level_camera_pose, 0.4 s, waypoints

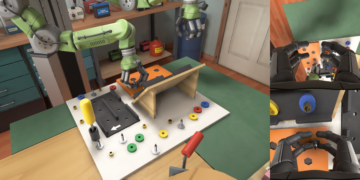R -28 487 697, 15 95 -27, -88 0 -48, 7, tips 18 -13 130, 18 10 130, -18 12 130, -18 -12 130. L 218 325 835, 1 100 0, 38 0 -92, 30, tips 18 23 131, 18 -23 131, -18 -23 131, -18 23 131. Base. Camera 529, -4 59 81, 100 7 0
R493622424515595473412500452007t500500500i500500500m500500500r500500500 L555581459501600500538500408030t500500500i500500500m500500500r500500500 B500500500

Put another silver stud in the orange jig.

R493620424515595473412500452026t500492501i500511500m500509501r500490500
